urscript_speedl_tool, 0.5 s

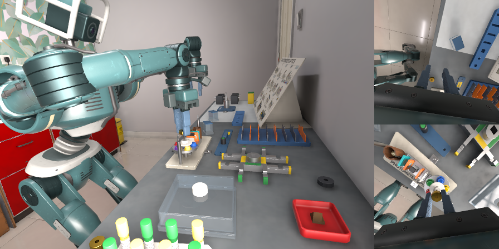R -28 194 593, 1 100 0, 59 0 -81, 24. L 27 143 954, -1 100 0, 95 1 -30, 30. Base. Camera 290, -2 29 96, 100 8 0

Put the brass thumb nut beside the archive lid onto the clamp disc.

speedl(in_tool([0.001, 0.000, 0.028, 0.00, 0.00, 0.00]), a=5) # right
rq_move(255) # right
speedl(in_tool([0.000, 0.000, 0.000, 0.00, 0.00, 0.00]), a=5) # left
rq_move(186) # left
set_base([0.000, 0.000, 0.000])
